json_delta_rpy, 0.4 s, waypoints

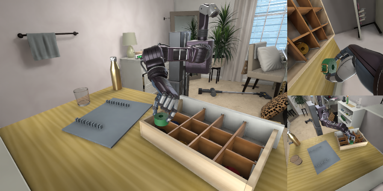R 113 -778 158, -12 -44 -89, 96 -27 0, 27, tips 13 12 104, 13 64 105, 5 38 53, -8 35 47, -19 35 42. Base. Camera 285 -1124 391, -52 76 -39, 84 54 -7

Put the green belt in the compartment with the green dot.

{"arm": {"position": {"x": 87.3, "y": 58.4, "z": -6.3}, "rotation": {"roll": 7.7, "pitch": -3.0, "yaw": -26.0}, "grip": 0.14, "thumb": {"thumb_x": 0.3, "thumb_y": 14.2, "thumb_z": -1.9}, "index": {"index_x": 1.6, "index_y": -13.2, "index_z": -2.5}, "middle": {"middle_x": 0.0, "middle_y": -0.5, "middle_z": 0.7}, "ring": {"ring_x": -0.1, "ring_y": -0.3, "ring_z": 0.2}, "little": {"little_x": 0.4, "little_y": 0.0, "little_z": 0.4}}, "base": {"forward": -0.1, "left": 0.1, "turn_left": 0.0}}
